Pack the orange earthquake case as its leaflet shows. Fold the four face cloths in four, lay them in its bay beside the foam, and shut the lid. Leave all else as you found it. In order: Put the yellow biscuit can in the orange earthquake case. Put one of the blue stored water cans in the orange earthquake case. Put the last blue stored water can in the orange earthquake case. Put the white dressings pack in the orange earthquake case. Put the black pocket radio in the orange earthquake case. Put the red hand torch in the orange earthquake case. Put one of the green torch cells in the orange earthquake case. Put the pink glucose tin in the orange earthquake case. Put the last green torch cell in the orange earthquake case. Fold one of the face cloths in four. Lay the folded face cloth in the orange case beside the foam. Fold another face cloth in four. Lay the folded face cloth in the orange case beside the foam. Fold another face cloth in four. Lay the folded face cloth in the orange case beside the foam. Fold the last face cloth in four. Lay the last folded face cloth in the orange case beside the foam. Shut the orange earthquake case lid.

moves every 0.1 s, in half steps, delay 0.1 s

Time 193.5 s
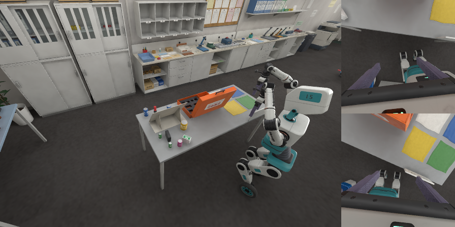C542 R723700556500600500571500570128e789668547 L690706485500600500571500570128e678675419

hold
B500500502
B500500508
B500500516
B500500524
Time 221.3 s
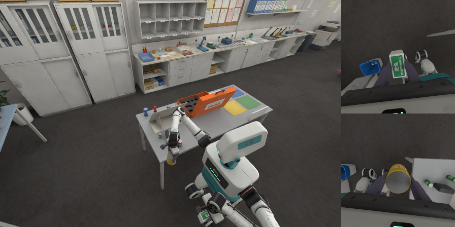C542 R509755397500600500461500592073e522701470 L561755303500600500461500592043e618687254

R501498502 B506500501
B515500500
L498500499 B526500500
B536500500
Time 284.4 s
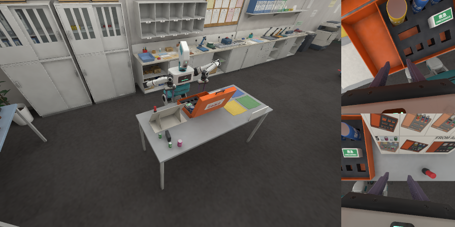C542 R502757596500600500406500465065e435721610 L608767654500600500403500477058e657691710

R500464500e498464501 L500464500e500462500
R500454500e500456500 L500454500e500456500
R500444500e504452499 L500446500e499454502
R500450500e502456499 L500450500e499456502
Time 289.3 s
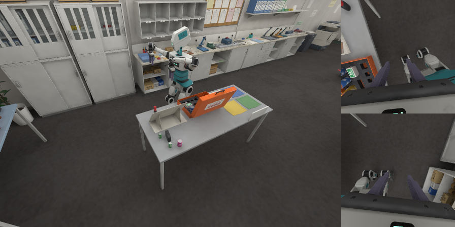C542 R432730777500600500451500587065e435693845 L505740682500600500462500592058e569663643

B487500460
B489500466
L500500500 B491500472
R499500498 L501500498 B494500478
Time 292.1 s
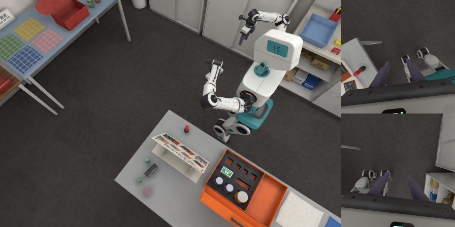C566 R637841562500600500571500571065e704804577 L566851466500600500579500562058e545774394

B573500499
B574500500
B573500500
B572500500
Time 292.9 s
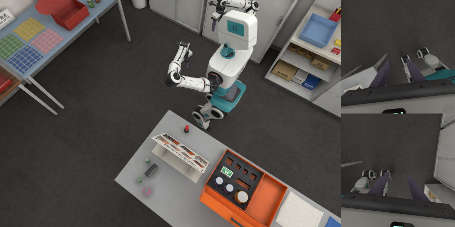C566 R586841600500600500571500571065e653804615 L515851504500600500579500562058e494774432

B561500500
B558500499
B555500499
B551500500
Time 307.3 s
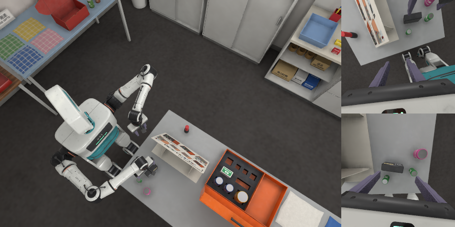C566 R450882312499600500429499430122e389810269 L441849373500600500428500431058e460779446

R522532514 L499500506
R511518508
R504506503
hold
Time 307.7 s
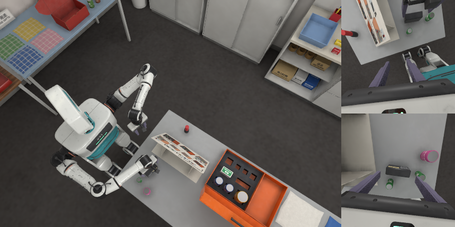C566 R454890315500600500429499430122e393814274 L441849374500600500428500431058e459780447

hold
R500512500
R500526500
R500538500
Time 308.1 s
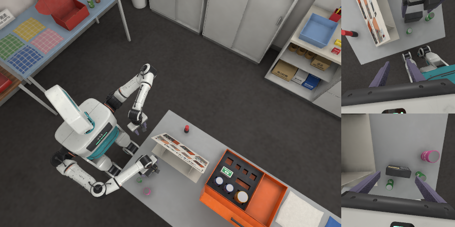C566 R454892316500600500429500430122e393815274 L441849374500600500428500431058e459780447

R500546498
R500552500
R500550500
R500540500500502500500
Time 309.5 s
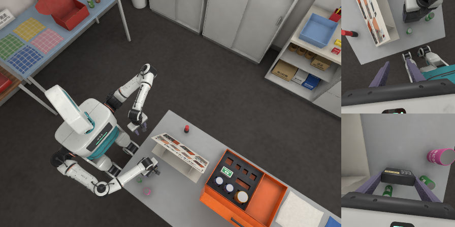C566 R454907315500600500428499430104e393824275 L441849374500600500428500431058e459780447

R500500500500500500490
R500500500500500500490
R500500500500500500490
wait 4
R500476500
R498448500
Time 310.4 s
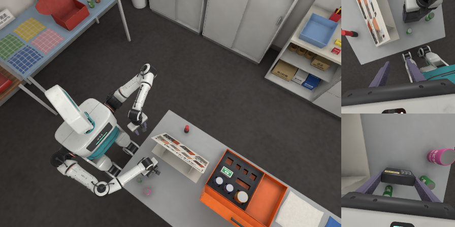C566 R454907315500600500429499430104e393824275 L441849374500600500428500431058e459780447

R498422498e496452489
R498410500e495444493
R498420500
R498446500
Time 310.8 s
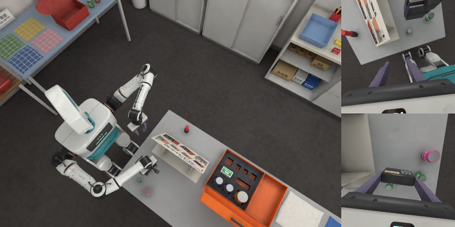C566 R454890315500600500429500430104e393815274 L441849374500600500428500431058e459780447

R498472498
hold
hold
hold
R488490490500506500500 L492504486
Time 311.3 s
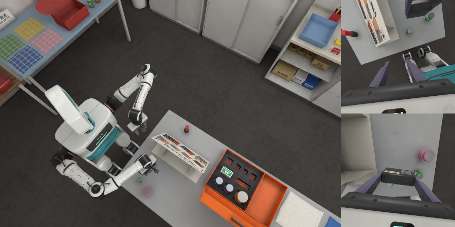C566 R454885315500600500428500430104e392811273 L441849374500600500428500431058e459780447

R473476479500514500500 L483508469
R461464467500524498500 L474510453e502464440
R450458459502530500500 L471514442
R445454456502530502500 L474520437
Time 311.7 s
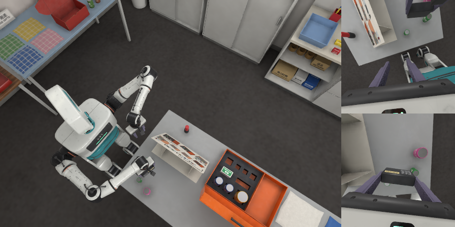C566 R449880311501600500422500438104e387808268 L438850368500600500428500431058e460776439

R445456456500530502500 L480528438500502500500
R446462458500532502500 L487530437500504500500
R446472460500532502500 L489532437498504502500
R445486464500532502500 L489532437498504502500e502498429
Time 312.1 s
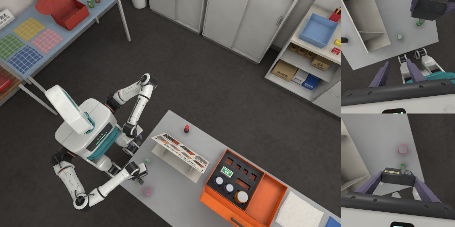C566 R437871301500600500409500458104e375803257 L433856354500600501427501432058e461771421

R445492468500532500500 L489532437498504500500e497500426
R443494468500534500500 L489532437498506500500e496506428
R443496466500534502500 L489534437
R445496466500532502500 L489534437498504500500
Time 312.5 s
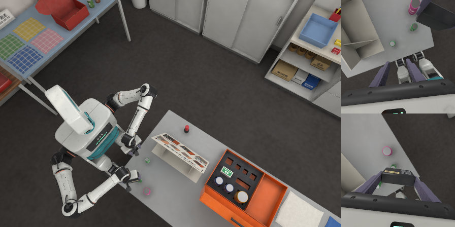C566 R424869294501600500402501483104e363801250 L431863340500600501425500434058e461772405

R445496468500532502500 L491532437498504500500
R443494468500534500500 L494532438498504500500
R443494466500534500500 L498532439498504500500
R445496466500532502500e432498482 L505532438498504500500
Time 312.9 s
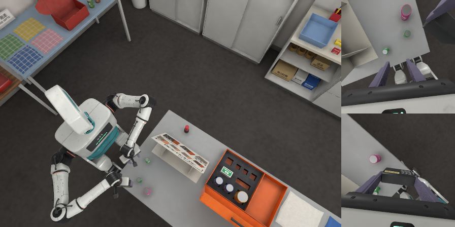C566 R412868287500600500400500508104e350801244 L428870327500600500423500436058e460776390

R445496468500532502500e437496489 L511532437500504500500
R445494468500534502500 L513534437500504500500
R445494468500534500500 L511534437498504500500e485530449
R445496468500532500500 L511534439
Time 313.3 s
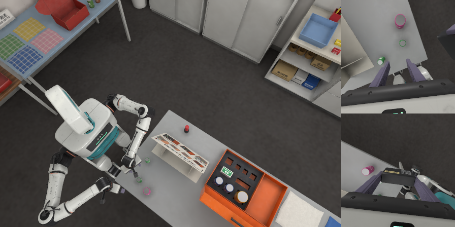C566 R399867280500600500406500533104e335802242 L430878313499600501421500439058e458784377

R445496468500532502500 L512534443498502498500
R449496469500530502500 L510538455498502498500
R456496472500526500500 L505542468498502500500
R463496479500522500500 L503538482
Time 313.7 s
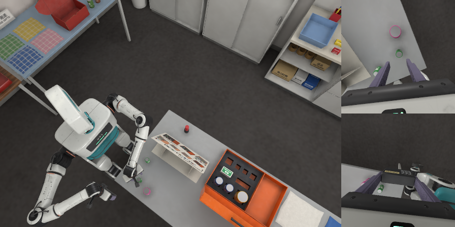C566 R387867273500600500417500555104e319804241 L432886301500600501420501440058e454791367

R472496485500516502500 L503530492
R485498491500508502500 L500518498
R496498497500502500500
L500500500
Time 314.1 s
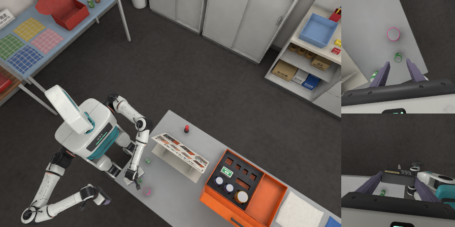C566 R381866269500600500424500565104e312806242 L432892298500600500419500441058e454796364

hold
L500502500
L500510500
L500522500
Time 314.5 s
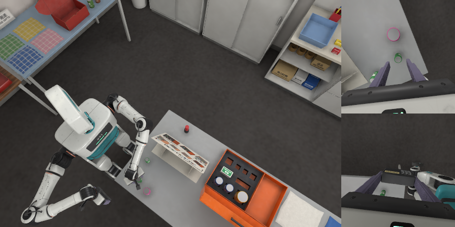C566 R381866269500600500424500565104e312806242 L432893298500600500420500441058e454796364

L500534500e495512491
L500544500
L500546500
L500544500
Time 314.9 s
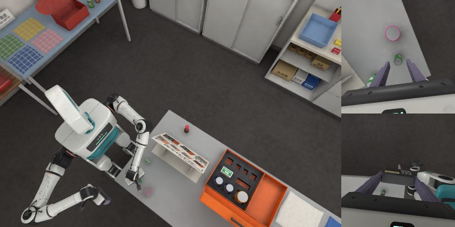C566 R381866269500600500424500565104e312806242 L432901298500600500420500441058e453800363

L500536500
L500524500
L500512500
hold
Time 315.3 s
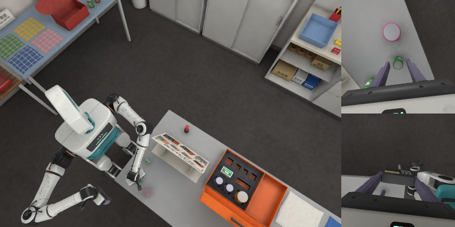C566 R381866269500600500424500565104e312806242 L432908298500600500419500441058e453805361

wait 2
L502498500500500500460
L502500500500500500460
L500500500500500500460
L498500500500500500460
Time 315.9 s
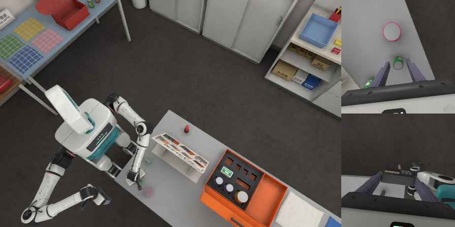C566 R381866269500600500424500565104e312806242 L433908298500600500419500441057e453805361

L500500500500500500465
L500500500
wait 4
L500478500
L500454502
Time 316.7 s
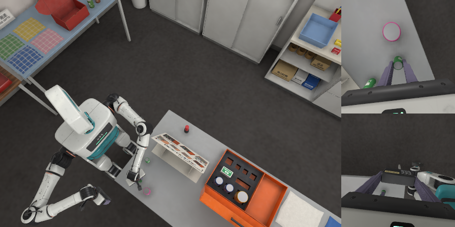C566 R381866269500600500424500565104e312806242 L432908298500600500419500441032e453805361

L499434508e503454517
L499426518e504446523
L500430535500498500500e512446537
L501442553500496500500
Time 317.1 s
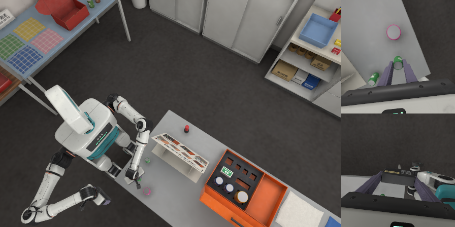C566 R381866269500600500424500565104e312806242 L432895300500600500419500441032e454796365

L502452569502494500500
L503458578502494500500
L502462582502494500500e520458570
L502464584502494500500e516460572
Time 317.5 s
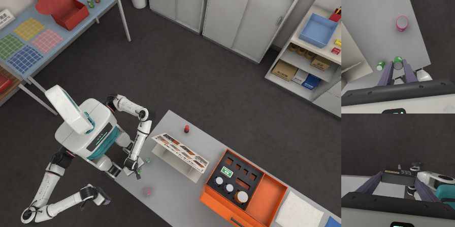C566 R381866269500600500424500565104e312806242 L433884314500600499422500438032e459786378

L502464584502494500500e513464575
L502462584502494502500e511468579
L502462584502494502500e508472583
L502464582502494500500e504478582
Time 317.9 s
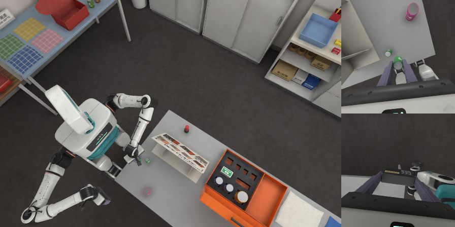C566 R381866269500600500424500565104e311806242 L434876332500600499425499434032e462777395

L503468576502494500500e500484579
L503470567502496500500
L503476555502496500500
L501482541
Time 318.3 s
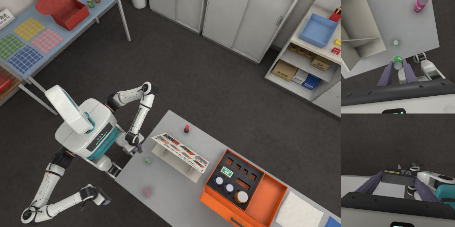C566 R381866269500600500424500565104e311806242 L434869348500600499427499431032e463773413

L500490522
hold
hold
hold
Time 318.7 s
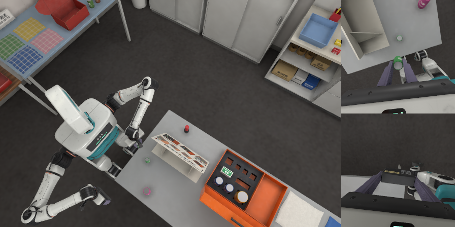C566 R381866269500600500424500565104e312806242 L435866354500600500428500430032e463773419

hold
B499500503
B497500509
B495500517
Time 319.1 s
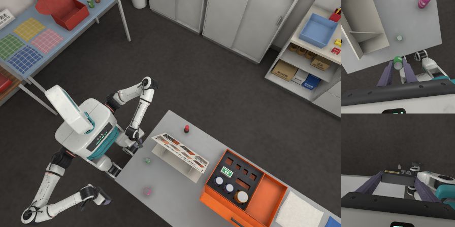C566 R382866270500600500424500564104e312806242 L435866355500600500429500430032e463773420

B494500524
B492500530
B490500536
L500498502 B488499542
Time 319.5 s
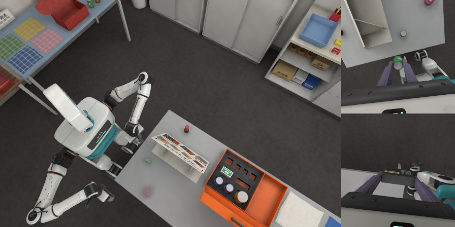C566 R388866274500600500419500558104e319806241 L433866363500600500434500425032e457773428

R502498502 B487499548
B485499553
L500500502500498500500 B484499558
B482499563
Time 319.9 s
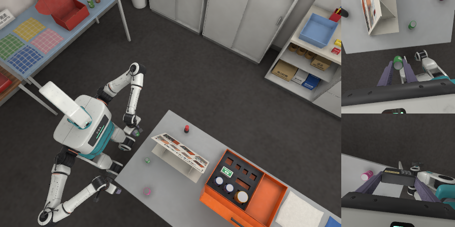C566 R397866284500600500411500545104e334806241 L429866378500600500447500415032e443773446

B481499567
B480499571
B480499575
B479498578
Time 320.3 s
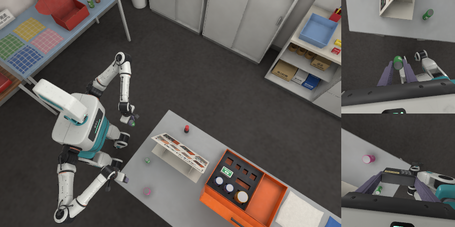C566 R408866299500600500403500526104e354806244 L419866399500600500466500406032e419773467

B478498580
B477498581
B477499582
B477499583
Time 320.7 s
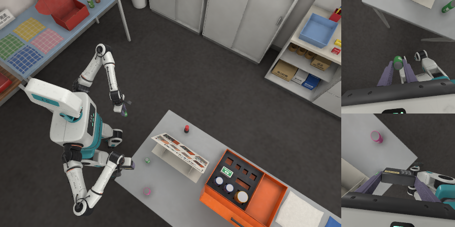C566 R416866319500600500400500501104e377806252 L402866418500600500490500400032e386773485

B477498584
B477498584
R500500500 B477498582
B478498580
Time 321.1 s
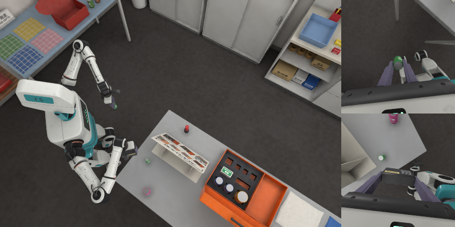C566 R419866342500600500403500476104e398806267 L380866434500600500516500401032e348773495

B478498578
B479499576
B480499573
R500498500 B481499569
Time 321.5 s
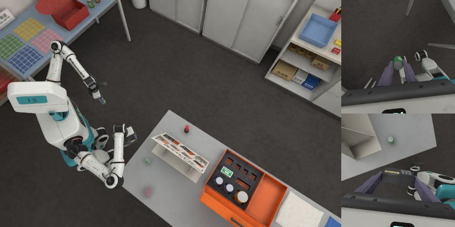C566 R416866363500600500412500453104e414806286 L357866443500600500539500408032e311773494

B482499565
R500498498 B483499560
B485499555
B486499550
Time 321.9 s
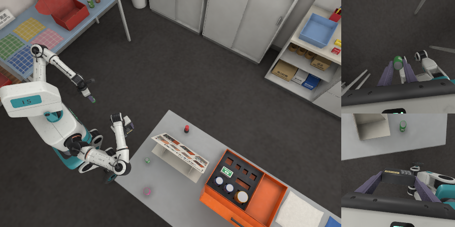C566 R410866379500600500422500437104e424806304 L336866447500600500556500417032e281773487

B488499544
B490500538
B491500532
L502500500 B493500526
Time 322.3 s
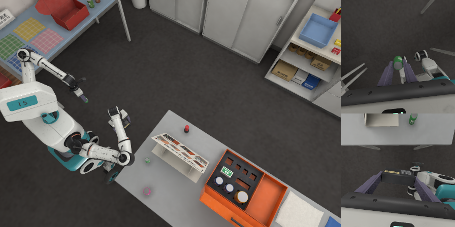C566 R405866389500600500431500428104e428806317 L323866447500600500566500425032e261773479

R500500498 B495500519
B497500512
R500500498 B498500506
R500498498 B502500501
